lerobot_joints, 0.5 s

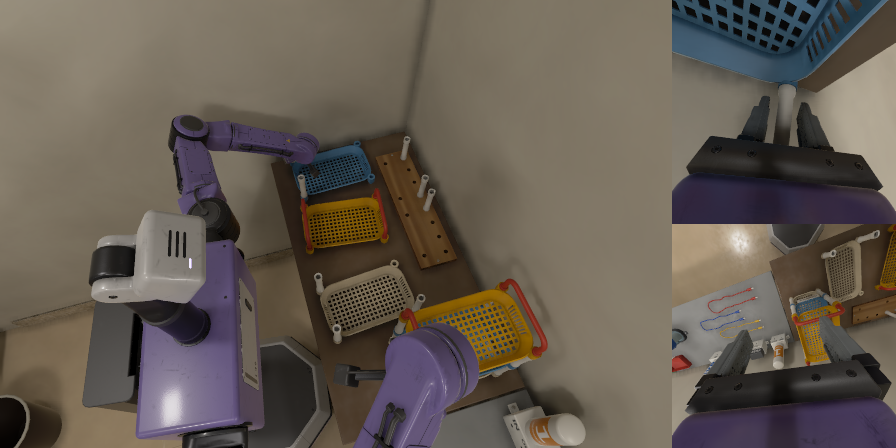R joints 155 36 67 90 16 -142 107, 390 -167 1398, 0 0 -100, 0 100 0, 94. L joints 92 108 59 103 -106 -95 151, 245 691 908, -24 57 -78, -92 -39 0, 40. Torso joints 834. Base. Camera 292 -225 2051, 5 47 -88, 99 -15 -2
{"right_j1.pos": 155.1, "right_j2.pos": 36.4, "right_j3.pos": 67.5, "right_j4.pos": 89.6, "right_j5.pos": 16.1, "right_j6.pos": -142.0, "right_j7.pos": 107.1, "right_grip.pos": 100, "left_j1.pos": 92.4, "left_j2.pos": 108.4, "left_j3.pos": 58.7, "left_j4.pos": 103.4, "left_j5.pos": -105.7, "left_j6.pos": -95.5, "left_j7.pos": 151.1, "left_grip.pos": 42, "t1.pos": 834.4, "forward.pos": 0.0, "left.pos": 0.0, "turn_left.pos": 0.0}

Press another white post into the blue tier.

{"right_j1.pos": 155.1, "right_j2.pos": 36.5, "right_j3.pos": 67.5, "right_j4.pos": 89.6, "right_j5.pos": 16.1, "right_j6.pos": -142.0, "right_j7.pos": 107.1, "right_grip.pos": 100, "left_j1.pos": 94.3, "left_j2.pos": 114.9, "left_j3.pos": 69.4, "left_j4.pos": 109.7, "left_j5.pos": -98.8, "left_j6.pos": -108.4, "left_j7.pos": 148.1, "left_grip.pos": 42, "t1.pos": 834.4, "forward.pos": 0.0, "left.pos": 0.0, "turn_left.pos": 0.0}
